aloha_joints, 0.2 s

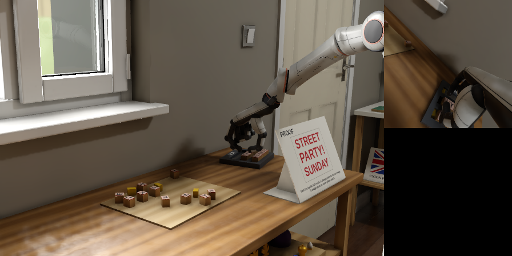R joints 36 31 88 26 42 -71, 669 -326 791, -2 3 -100, 100 -2 -2, 9, tips 25 45 154, 26 87 156, 9 64 89, -15 61 80, -31 59 72. Torso joints 349. Base. Camera 179 1162 1218, 42 -88 -21, -90 -43 1
[0.632, 0.544, 1.538, 0.447, 0.738, -1.236, 0.07, 0.025, 0.045, 0.154, 0.026, 0.087, 0.156, 0.009, 0.064, 0.089, -0.015, 0.061, 0.080, -0.031, 0.059, 0.072, 0.349, 0.000, 0.000, 0.000]

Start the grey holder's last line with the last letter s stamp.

[0.590, 0.485, 1.598, 0.449, 0.747, -1.251, 0.07, 0.024, 0.045, 0.155, 0.025, 0.089, 0.156, 0.009, 0.063, 0.097, -0.014, 0.057, 0.085, -0.030, 0.056, 0.079, 0.349, 0.000, 0.000, 0.000]
